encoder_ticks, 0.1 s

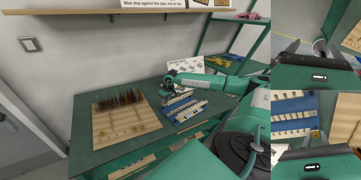R joints 78 84 -90 108 -95 79 -155, 473 -509 88, -1 1 -100, -1 100 1, 34. L joints 99 55 -87 107 98 -98 53, 553 287 264, 0 0 -100, 0 -100 0, 110. Torso joints 622. Base. Head -32 38. Camera 128 -46 626, 67 -41 -62, -53 -85 0
2938,2999,1023,3280,971,2950,281,34,3169,2677,1057,3268,3158,934,2647,110,622,0,0,2048,1686,2483

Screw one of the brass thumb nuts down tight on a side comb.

2938,2998,1023,3279,971,2950,281,15,3169,2677,1057,3268,3158,934,2647,110,622,0,0,2048,1687,2483
